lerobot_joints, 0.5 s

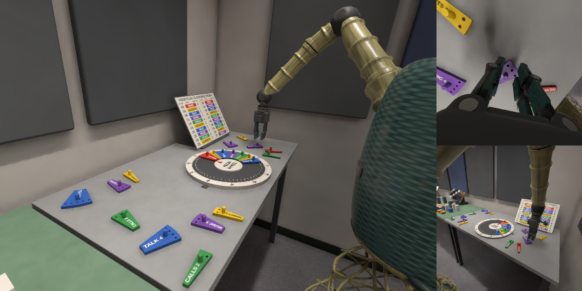R joints 154 38 -18 108 -39 -39 93, 600 -595 55, 0 0 -100, -99 11 0, 28. Torso joints 561. Camera 353 644 417, 36 -87 -33, -92 -40 5
{"j1.pos": 154.0, "j2.pos": 38.4, "j3.pos": -17.7, "j4.pos": 107.9, "j5.pos": -39.0, "j6.pos": -39.1, "j7.pos": 92.8, "grip.pos": 25, "t1.pos": 560.6}

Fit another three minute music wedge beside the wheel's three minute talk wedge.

{"j1.pos": 152.0, "j2.pos": 38.6, "j3.pos": -16.4, "j4.pos": 108.2, "j5.pos": -39.6, "j6.pos": -38.1, "j7.pos": 93.8, "grip.pos": 25, "t1.pos": 559.6}
